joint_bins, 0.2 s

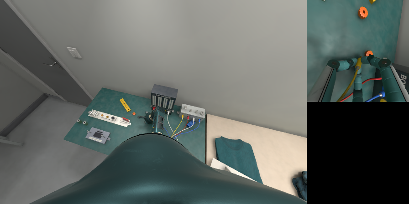R joints 11 13 70 32 -95 17, 501 17 829, 48 19 -85, 71 -65 26, 7, tips 0 -10 149, 15 9 149, -7 4 149. Torso joints 802. Base. Camera 101 -5 1685, 55 -4 -83, -7 -100 0

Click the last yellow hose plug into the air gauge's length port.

138 111 150 142 136 108 0 128 128 128 128 128 128 128 128 128 128 128 128 128
